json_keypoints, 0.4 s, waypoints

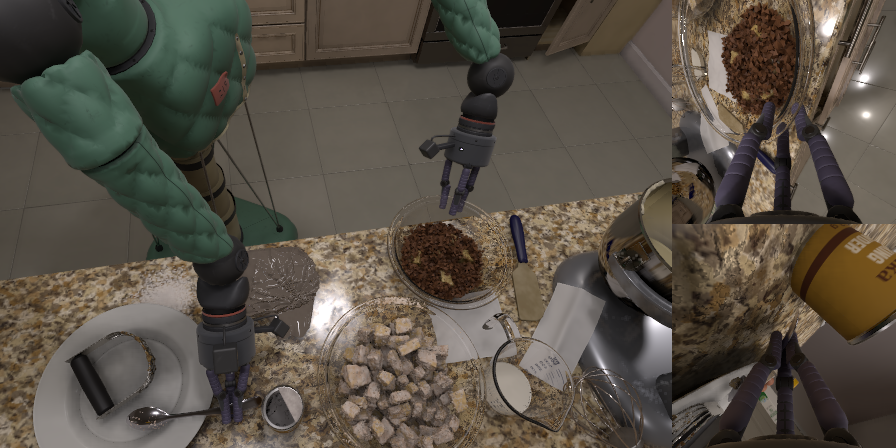R 447 -578 31, 32 -71 -63, 94 15 31, 6. L 693 -100 71, 10 -57 -82, -90 29 -31, 25. Camera 570 -606 734, -10 50 -86, 94 32 7
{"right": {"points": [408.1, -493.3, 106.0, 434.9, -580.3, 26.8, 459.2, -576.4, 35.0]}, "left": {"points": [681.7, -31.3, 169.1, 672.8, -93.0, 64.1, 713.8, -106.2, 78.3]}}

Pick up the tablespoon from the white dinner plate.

{"right": {"points": [406.6, -491.9, 117.6, 437.9, -580.6, 42.4, 456.5, -577.5, 49.1]}, "left": {"points": [681.7, -31.9, 168.7, 683.9, -96.6, 67.1, 702.9, -102.8, 73.7]}}
